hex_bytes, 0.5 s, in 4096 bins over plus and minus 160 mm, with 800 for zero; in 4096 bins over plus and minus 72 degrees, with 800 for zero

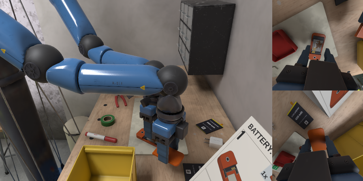R 70 414 393, 0 100 0, -61 0 -79, 48. L 37 450 531, -2 100 -3, -61 -4 -79, 48. Base. Camera 507, -3 47 88, 100 5 0

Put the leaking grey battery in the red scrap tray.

8278237F780080080097480C80380182C80180E7DC800800800
